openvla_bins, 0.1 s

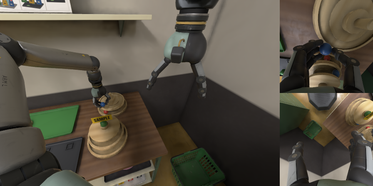R 106 -18 304, 0 80 60, -91 -25 33, 126, tips 0 -75 145, 23 74 147, 0 74 147, -23 74 147. L -265 76 716, 0 80 60, 94 -20 27, 31, tips 0 23 145, 23 -17 146, 0 -26 148, -23 -18 145. Base. Camera 606, 0 -80 -60

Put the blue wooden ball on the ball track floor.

128 128 128 128 128 128 255 128 128 128 128 128 128 128 128 128 128 128 128 131 130 135 128 128 128 33 128 129 128 128 128 128 128 128 128 128 127 128 128 128 128
